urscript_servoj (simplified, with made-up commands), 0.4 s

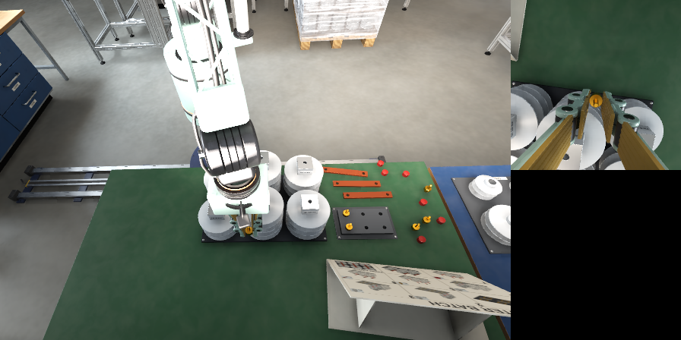R joints 3 44 104 1 31 15, 805 -44 189, 2 0 -100, -33 -94 -1, 21. Torso joints 202. Base. Camera 1078 -78 852, -56 14 -82, 32 94 -6
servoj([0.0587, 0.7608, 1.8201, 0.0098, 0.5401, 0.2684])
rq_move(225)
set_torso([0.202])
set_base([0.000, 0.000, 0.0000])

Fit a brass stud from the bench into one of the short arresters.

servoj([0.1270, 0.6601, 1.9647, 0.0018, 0.5180, 0.2074])
rq_move(255)
set_base([0.000, 0.000, -0.0001])
